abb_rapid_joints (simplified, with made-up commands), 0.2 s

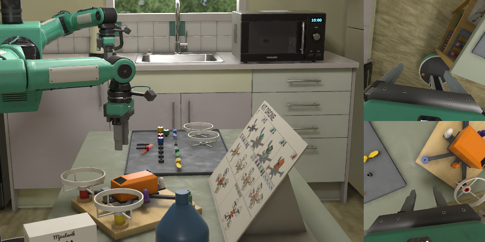R joints 84 106 -84 118 -88 90 37, 348 -584 922, -1 0 -100, -43 -90 0, 46. L joints 108 65 -90 130 106 -97 66, 417 276 1024, 0 0 -100, 0 -100 0, 110. Torso joints 563. Base. Camera 158 -2013 1341, 24 94 -24, 97 -25 -1
T_ROB_R: MoveAbsJ [84.0,105.7,-84.1,117.7,-88.5,89.6,37.3], v10, fine, tool0;
T_ROB_R: g_MoveTo 45.6;
T_ROB_L: MoveAbsJ [107.8,64.9,-90.3,129.9,106.1,-97.2,66.0], v10, fine, tool0;
T_ROB_L: g_MoveTo 110.0;
Set_torso [563.4];
Set_base [0.0,0.0,0.0];

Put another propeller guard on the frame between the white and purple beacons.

T_ROB_R: MoveAbsJ [83.9,98.6,-83.5,117.9,-88.8,90.1,44.6], v300, fine, tool0;
T_ROB_L: MoveAbsJ [107.9,64.9,-90.2,129.9,106.2,-97.3,66.0], v10, fine, tool0;
Set_torso [562.3];
Set_base [-0.1,0.2,0.0];
